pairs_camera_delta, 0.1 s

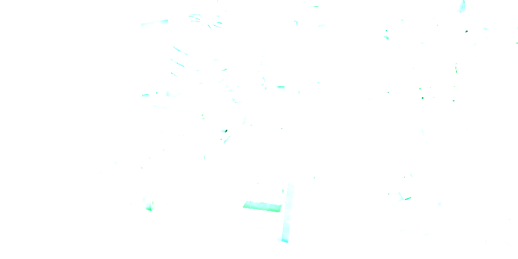R 316 -183 1102, 0 93 36, 79 -22 58, 128. L 20 -31 818, -1 93 37, 91 16 -39, 17. Base. Camera 403, 1 -93 -36

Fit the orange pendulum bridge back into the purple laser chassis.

R: position x=+0 y=+0 z=+0 | L: position x=+20 y=-1 z=-9 rotation rx=-0.4 ry=+0.2 rz=-0.5 grip=-7 | base forward=+0 left=+0 turn_left=+0.0
